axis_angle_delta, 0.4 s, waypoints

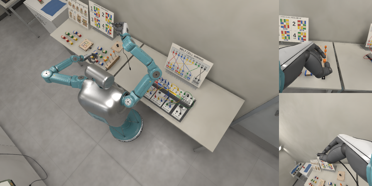R 449 -10 1557, 15 98 -14, 99 -15 2, 1, tips 17 35 125, 16 57 126, 6 45 63. L 376 323 1061, 7 -70 -71, -100 -9 0, 9, tips 18 -30 106, 18 -64 108, 6 -43 74. Base. Camera -247 -633 2387, 31 27 -91, 41 -90 -13

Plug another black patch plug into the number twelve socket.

right position: 0.0 0.0 2.1; rotation: 0.86 0.35 -0.37 3.7; gripper: 0.0; thumb: 0.0 1.0 -0.3; index: 0.1 -1.0 -0.3; middle: 0.0 0.0 0.0
left position: 0.0 0.0 0.0; gripper: 0.9; thumb: 0.0 0.0 0.0; middle: 0.0 0.0 0.0
